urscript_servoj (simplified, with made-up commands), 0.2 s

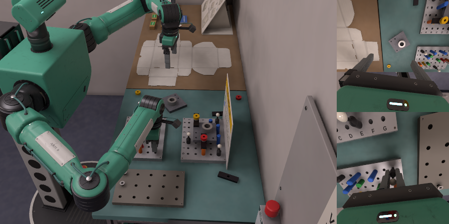R joints 80 32 -85 115 -97 93 -108, 491 -84 912, 0 0 -100, 18 -98 0, 16. L joints 102 60 -81 120 105 -104 62, 471 282 1089, 0 0 -100, 0 -100 0, 110. Torso joints 598. Camera 790 -939 1886, -20 72 -66, 97 24 -3
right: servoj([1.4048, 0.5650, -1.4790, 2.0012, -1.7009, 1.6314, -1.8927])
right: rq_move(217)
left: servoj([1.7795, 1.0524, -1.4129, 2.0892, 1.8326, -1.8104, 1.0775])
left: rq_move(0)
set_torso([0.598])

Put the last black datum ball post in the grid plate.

right: servoj([1.3967, 0.5650, -1.4853, 1.9987, -1.7117, 1.6247, -1.8948])
right: rq_move(254)
